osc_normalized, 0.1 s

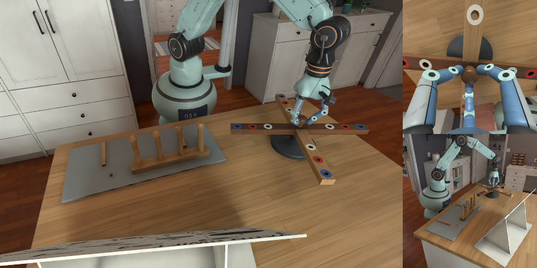R 454 235 115, 0 0 -100, -69 -72 0, 31, tips 0 -23 146, 20 11 146, -22 11 146. Base. Camera 896 -249 515, -74 25 -63, 32 95 0

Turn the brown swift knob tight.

[0.001, -0.003, 0.001, 0.005, 0.003, 0.259, 0.39, 0.000, -0.027, 0.000, 0.029, 0.021, 0.000, -0.020, 0.015, 0.001, 0.000, 0.000, 0.000]
